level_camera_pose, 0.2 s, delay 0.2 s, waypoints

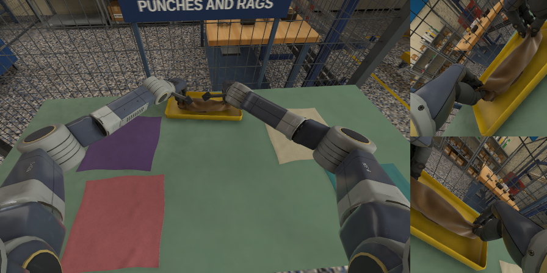R 90 535 617, 2 95 30, -4 -30 95, 0, tips 15 36 124, 21 52 126, 4 51 126, -12 47 122, -28 49 109. L -104 533 626, -1 95 31, -37 29 -88, 0, tips 16 -36 124, 22 -52 126, 3 -49 126, -13 -47 122, -28 -49 109. Base. Head 0 52. Camera 1451, 0 79 61, 100 0 0
R523634404502595530496470595000t500500500i500500500m500500500r500500500l500500500 L474633406499595531463529412000t500500500i500500500m500500500r500500500l500500500 B500500500 E500500

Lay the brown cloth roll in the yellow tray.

R523636401502596529496471596000t504532485i498480490m501490495 L474636403499596529463527411000t503468485i496521490m502510495l501499501
